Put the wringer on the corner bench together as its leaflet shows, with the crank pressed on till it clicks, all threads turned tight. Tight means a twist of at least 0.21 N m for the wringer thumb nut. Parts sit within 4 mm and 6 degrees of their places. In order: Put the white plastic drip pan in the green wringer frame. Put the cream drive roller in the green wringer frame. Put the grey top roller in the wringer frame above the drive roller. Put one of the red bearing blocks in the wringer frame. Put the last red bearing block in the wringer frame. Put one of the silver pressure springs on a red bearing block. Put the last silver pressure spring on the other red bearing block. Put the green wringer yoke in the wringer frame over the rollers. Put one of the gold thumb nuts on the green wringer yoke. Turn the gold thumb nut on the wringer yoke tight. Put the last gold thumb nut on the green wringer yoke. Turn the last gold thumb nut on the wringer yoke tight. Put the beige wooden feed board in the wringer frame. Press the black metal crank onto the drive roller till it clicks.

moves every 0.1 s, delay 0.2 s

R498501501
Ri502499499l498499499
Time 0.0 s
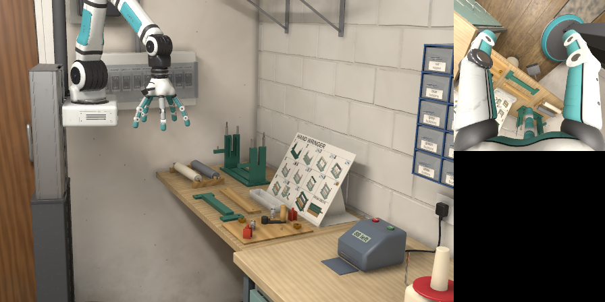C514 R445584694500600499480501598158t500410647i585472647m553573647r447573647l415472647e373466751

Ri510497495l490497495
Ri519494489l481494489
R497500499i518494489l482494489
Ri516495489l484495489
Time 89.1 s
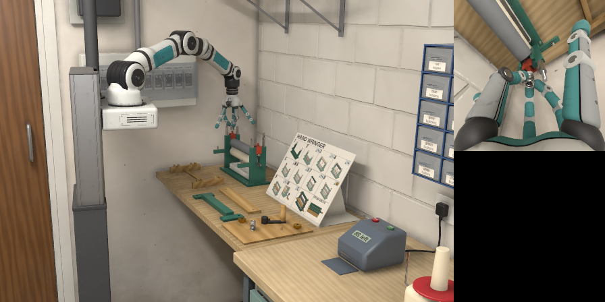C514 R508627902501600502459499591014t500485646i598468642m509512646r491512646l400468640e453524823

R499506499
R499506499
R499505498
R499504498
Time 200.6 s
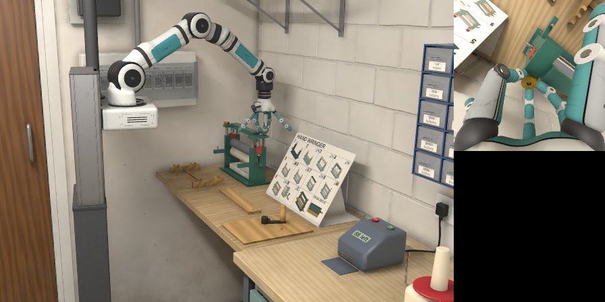C514 R543623841501600500495500600025t500480645i612464630m511517645r487518646l388464630e469506794

R499498498500551500500t500521487i494502505m488485489r511481488l506502505
R499498498501552500500t500524484i494502505m486482486r513478485l505502504
R499497498501552500500t500525483m485481485r513477484l504501503
R499497498500551500500t500524483i498501501l503501502
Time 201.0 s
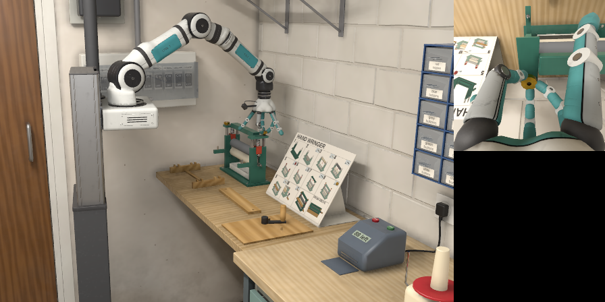C514 R543623841501600500560499580023t500482645i603467638m511516645r489518645l396466637e469506794

R499498498500551500500t500523484r512477485
R499497497501548500500t500518489m489486490r509483490
R499497497501530500500t500506497m496495497r503494497l499500499
R499498497500511500500t500499500i500500501m500501500r499500500
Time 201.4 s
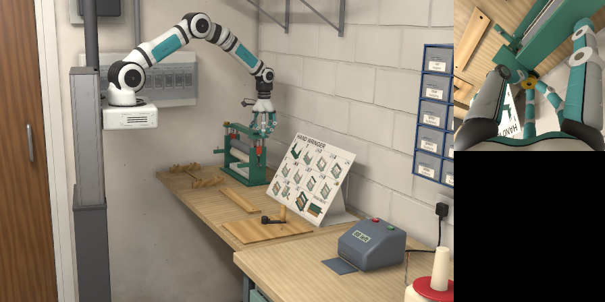C514 R543623841501600500599499514023t500482644i599468640m511516645r489518645l400468640e469506794

Ri501499500r499500500
R499498497500495500500i500500501m499501500r499500500l501500501
R499498498500476500500t500500499i500499500m499500499r499500499
R499499498500458500500t500498499m501502499r498502499l501500501
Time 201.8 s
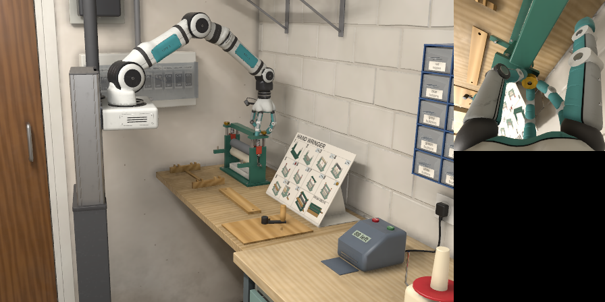C514 R543623841501600500600499496027t500480645i601467639m513518646r488520646l399467639e469506794

R499499498500450500500t500497500i501500499m502502499r498503500l499500499
R499499499499448500500t500497500m502501499r499502500
R499499499499448500500t500499500
R499499499500449500500t500497502i510497492m503502502r497501501l489496492
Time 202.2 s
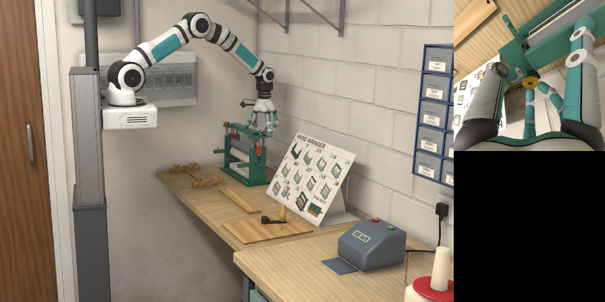C514 R543623841501600501583499556032t500478645i600467640m514520645r487521645l400468640e469506794

R499499499500449500500t500501502i515495487m500499502r499498501l485495488
R499498499500449499500r500497501
R499499499500462499500t500504500m498497500
R499499499500484500500t500504500m497496500r502496500
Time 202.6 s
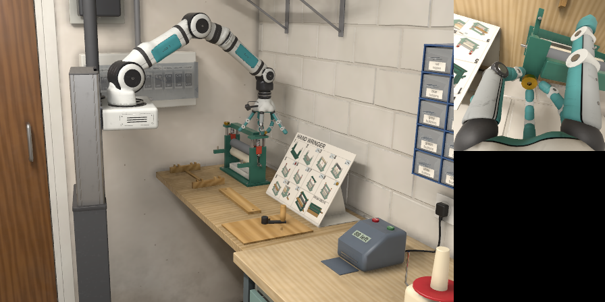C514 R543623841500600500518500598035t500476647i604466637m515521647r485521646l393465634e469506794

Rt500501500m499498500r501498500
R499499498500500500500t500508496i504499497m497493497r504494497l501500500
Rt500515491i500500499m494489493r508490493l504501504
Ri496501503r508489493l506502505
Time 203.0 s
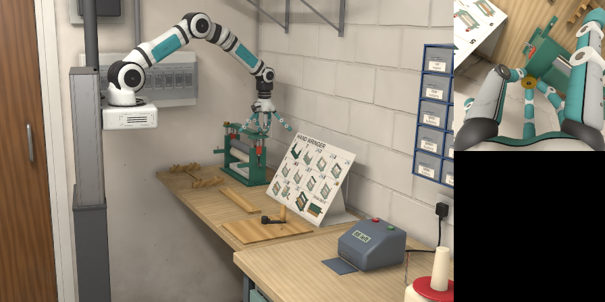C514 R543623841500600500493500600028t500479647i608465634m512519646r486518647l388464630e469506794

R499498498500514500500t500514492i494502505r508489493l506502505
R499498498500535500500t500516492i494502505m493489494r509487493l506502505
R499498499500548500500t500518489i494502505m491488492r509484490l506502505
R499498498501551500500t500520488i494502504m489486491r510481489l506502504
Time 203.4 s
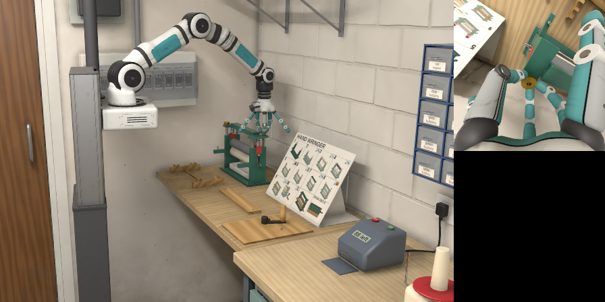C514 R543623841500600500510500600024t500481645i605466636m511516645r489518646l394465635e469506794

R499498498501551500500t500522486m487484489r511480487l506502504
R499498498500552500500m488485489r510480487l505502503
R499498498500552500500t500520487i496501502r509481488l506502504
R499498498501552500500t500519488i495501503m489486490r508481489l506502503
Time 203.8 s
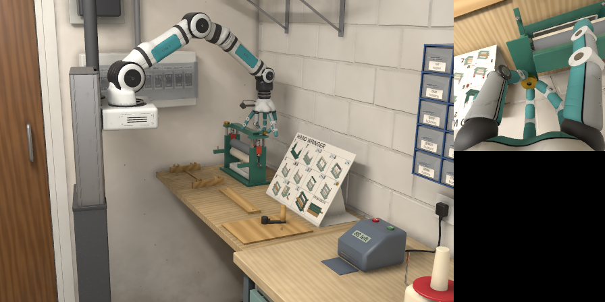C514 R543623841501600500577499564023t500482645i598468641m511516645r489518646l401468640e469506794

R499498497501545500500t500513493i498501501m492491494r506487493l503501502
R499498497500525500500t500503499i502500499m498498499r502497499l498499498
R499498497500508500500t500499500m500501500r500501500l495498497
Rl496499498
